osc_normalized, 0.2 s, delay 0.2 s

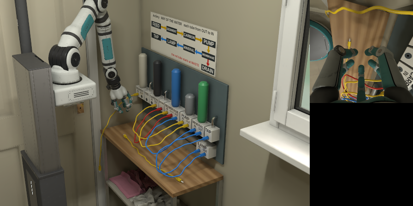R 468 220 984, 33 3 -94, 64 -74 20, 39, tips 0 -28 146, 26 -8 147, 16 22 147, -16 22 147, -27 -9 147. Base. Camera -578 -1834 1956, 48 79 -38, 85 -52 -1

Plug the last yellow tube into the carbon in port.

[0.002, -0.008, -0.093, 0.010, 0.053, 0.080, 0.50, 0.000, 0.000, 0.000, 0.000, 0.000, 0.000, 0.000, 0.000, 0.000, 0.000, 0.000, 0.000, 0.000, 0.000, 0.000, 0.000, 0.000, 0.000]
